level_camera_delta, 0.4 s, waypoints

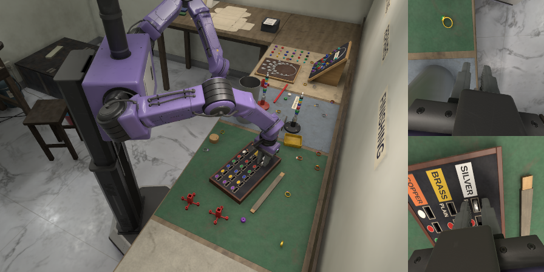R 245 890 744, 0 100 0, 73 0 -69, 20. L 60 820 1044, 0 100 0, -77 0 64, 20. Base. Camera 930, -1 70 71, 100 1 0

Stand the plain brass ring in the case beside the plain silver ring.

R501461475500498500500 L506510478500466500500 B500500500
